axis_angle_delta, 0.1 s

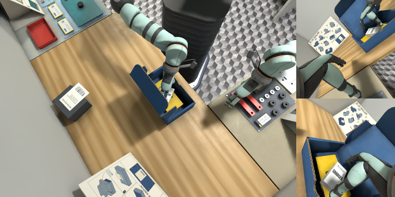R 526 38 76, 2 0 -100, 100 -4 2, 81, tips 13 -10 103, 18 88 105, 3 89 105. L 464 299 132, 0 -1 -100, -94 35 0, 80, tips 13 7 104, 18 -86 105, 4 -86 105. Base. Camera 809 114 841, -27 -17 -95, -40 92 -5

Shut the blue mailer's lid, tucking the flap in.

right position: -1.6 -0.7 3.2; rotation: 0.81 0.17 0.57 2.6; thumb: 0.0 -0.1 0.0; index: 0.0 0.1 0.0; middle: 0.0 0.0 0.0
left position: 0.0 0.0 0.0; gripper: 8.1; thumb: 0.0 0.1 0.0; index: 0.0 0.0 0.0; middle: 0.0 0.0 0.0
base: 0.0 0.0 0.0
